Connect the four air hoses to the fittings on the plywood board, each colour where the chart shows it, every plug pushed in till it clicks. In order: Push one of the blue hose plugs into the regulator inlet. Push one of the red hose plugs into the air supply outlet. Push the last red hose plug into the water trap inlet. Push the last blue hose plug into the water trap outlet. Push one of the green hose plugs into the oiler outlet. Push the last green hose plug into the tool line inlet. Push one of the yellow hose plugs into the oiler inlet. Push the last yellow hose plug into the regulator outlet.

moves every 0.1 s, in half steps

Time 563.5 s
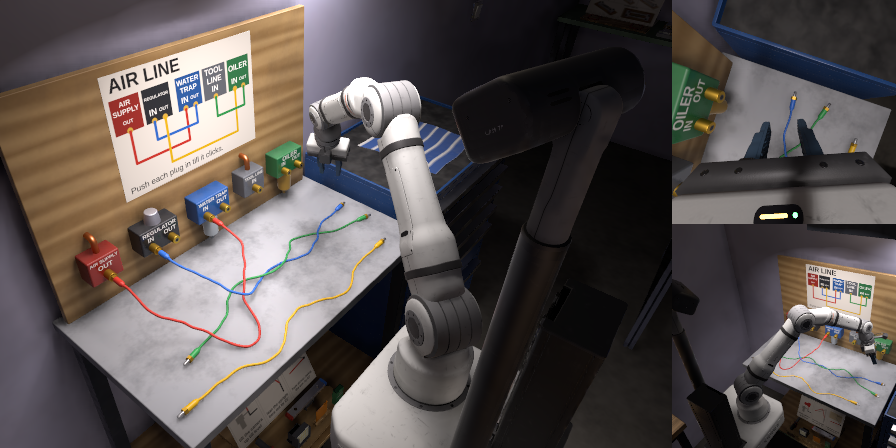C537 R509705581509594532596500473037e534607485

R543582537502536499500
R528584524503532501500
R515576513503526501500
R506566504502518499500
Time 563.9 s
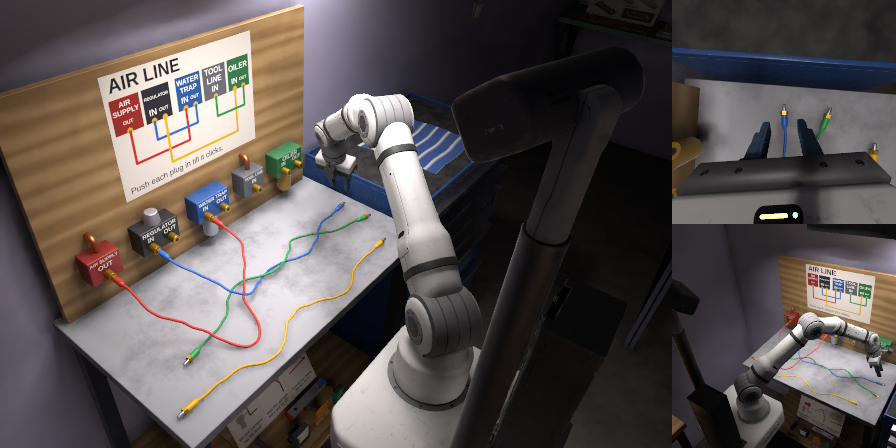C537 R516721587516594529587500451037e534618494

R501550502
R500534500
R501520497500500500500
hold
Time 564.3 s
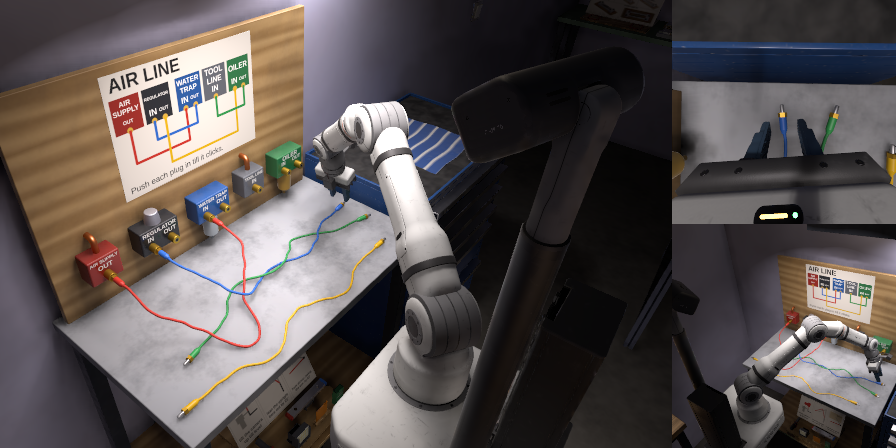C537 R516730587518594529585500448037e532622497

hold
hold
R499514503
R497528504
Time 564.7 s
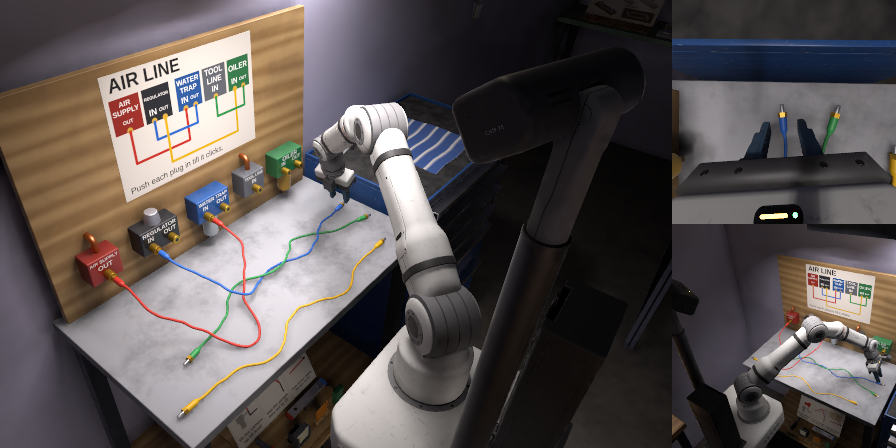C537 R516732587518594529585500448037e532623497

R497536504
R498534501
R500532500
R500528500501498502500
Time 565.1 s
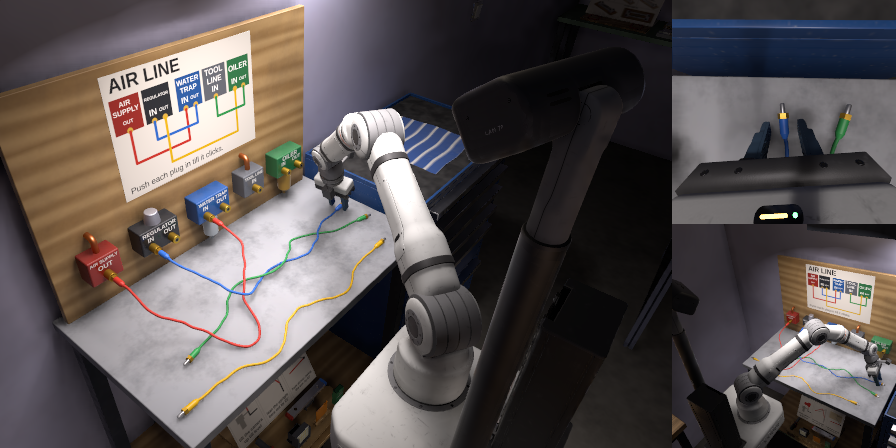C537 R516739587518594529585500448037e531627500

R498520501
R500512500500500500500
R500506500
hold
hold
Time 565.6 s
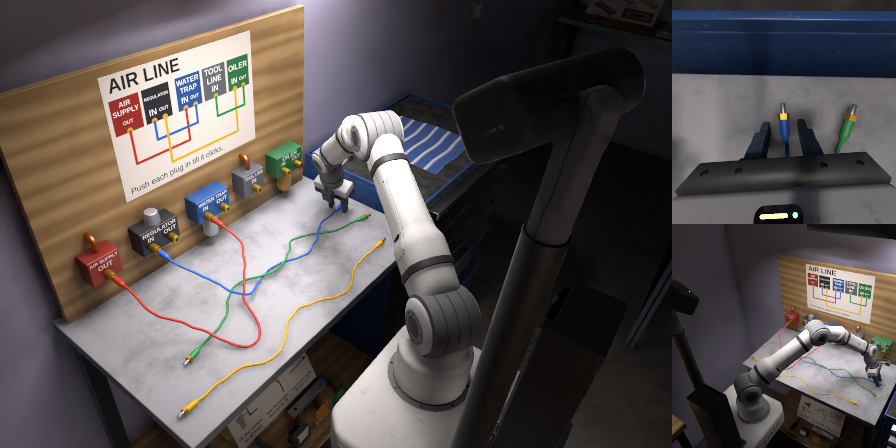C537 R516740587517594529586501448038e531629501

R500506500500500500462
hold
hold
hold
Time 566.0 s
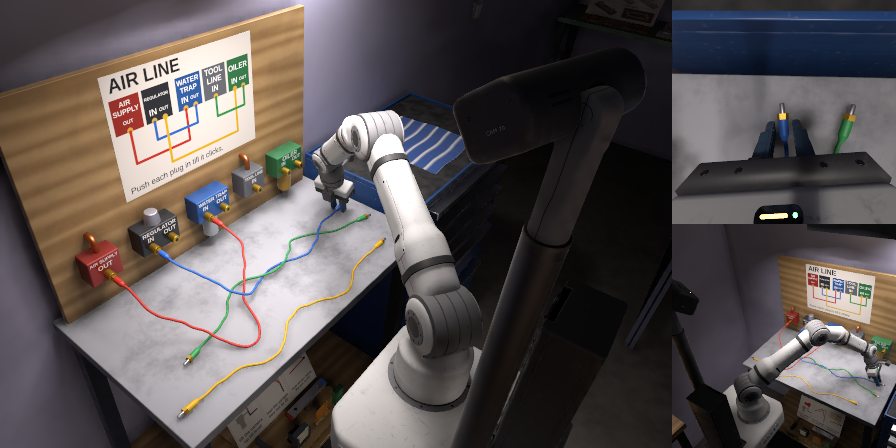C537 R516740587517594529586501448019e531629501

hold
hold
hold
hold
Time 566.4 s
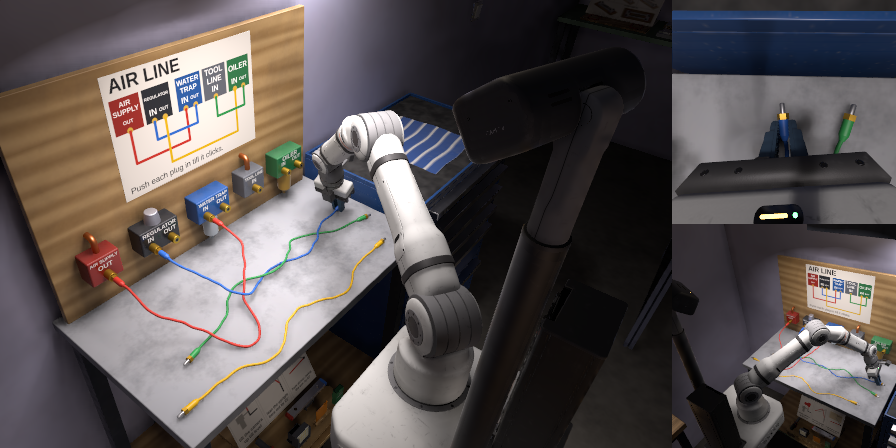C537 R516740587517594530585501448012e531629501

R496488497500496500500
R494468492500490500500
R492440488500480500500
R490424485500472500500
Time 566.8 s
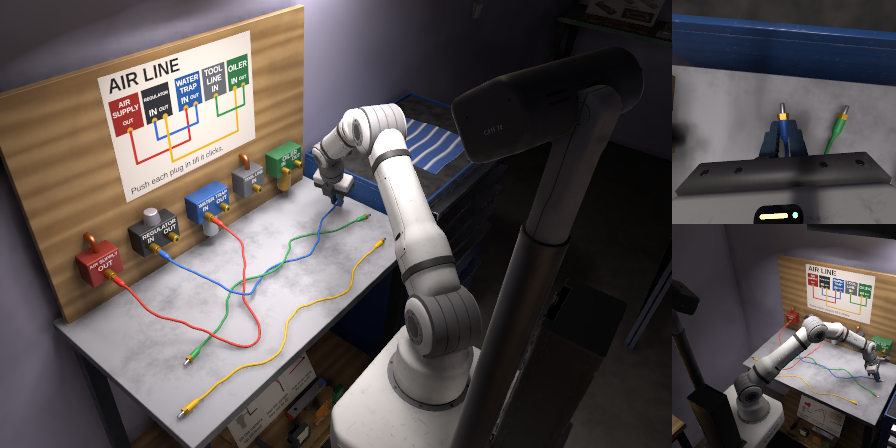C537 R514732586514594531590500457012e532624498

R486418480500466500500
R482416477500462500500
R477418471498460501500
R472424465498460501500
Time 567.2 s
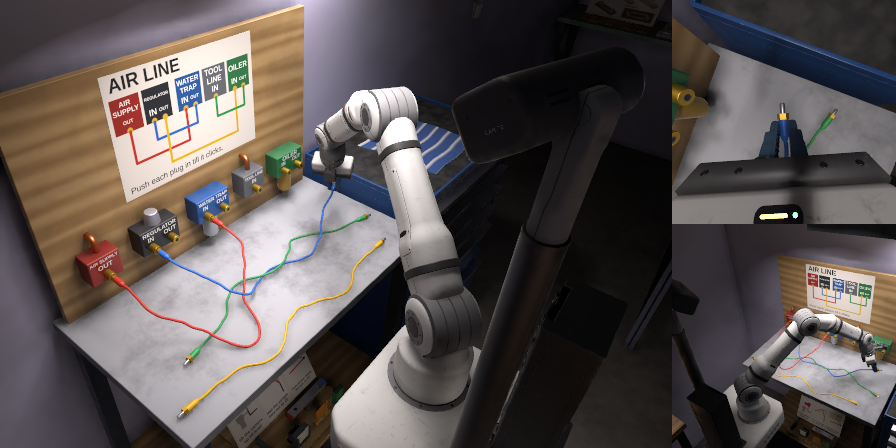C537 R510716580505594534599501483012e534611489

R466434459500460500500
R459442453500460500500
R454452447500460500500
R450462444498460501500
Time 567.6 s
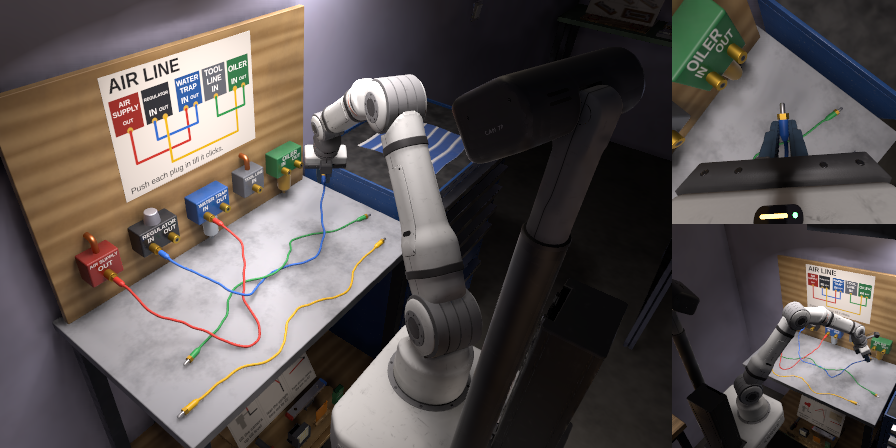C537 R502704570495594535599501512012e535600479

R447476441498460501500
R443484439498460501500
R442492437500460500500
R444496436500460500500
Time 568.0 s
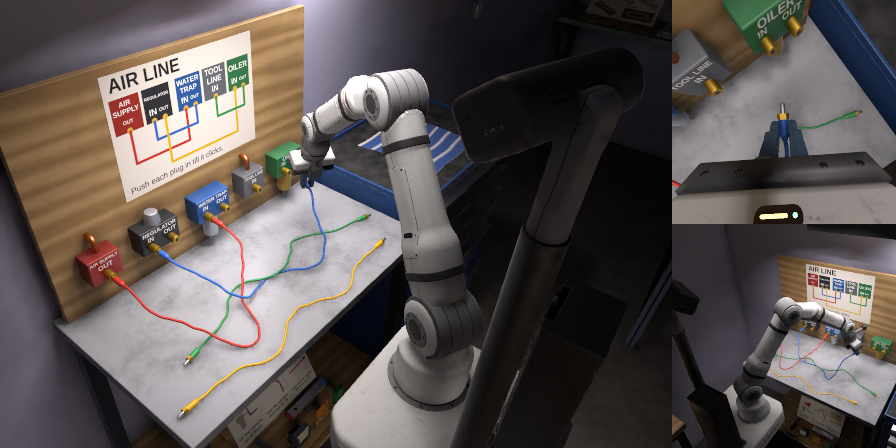C537 R490701557486594532592500540012e534595471

R444500436500460500500
R442500435498462501500
R439500434498460501500
R437500435500460500500
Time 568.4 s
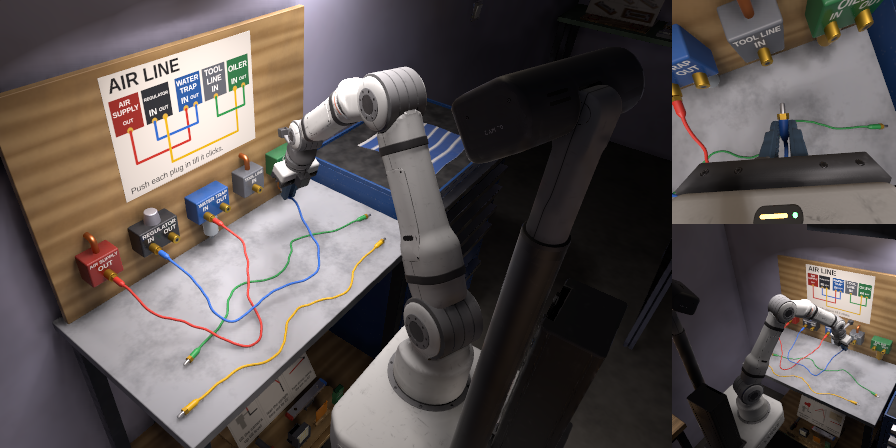C537 R478701544477594526577501564012e532592465

R433504437500460500500
R429514441498464501500
R424522453498476501500
R424528464500488500500
